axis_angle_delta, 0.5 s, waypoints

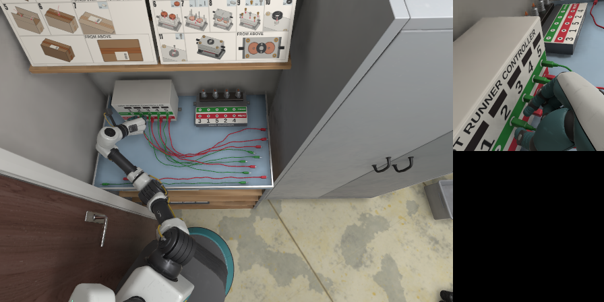R 581 -526 1008, 55 -50 -68, -74 -67 -11, 9, tips 16 31 124, 15 64 125, 7 44 64, -10 41 58, -22 41 52. Base. Camera -114 -293 2094, 20 -28 -94, -83 -56 -1

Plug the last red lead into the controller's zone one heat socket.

position: -5.0 7.5 3.0; rotation: -0.07 0.03 1.00 25.1; gripper: 1.0; thumb: 0.0 -0.1 0.0; index: 0.0 0.0 0.0; middle: 0.0 0.0 0.9; ring: 0.0 -0.1 0.7; little: 0.1 -0.1 0.7
base: 0.0 0.0 0.0
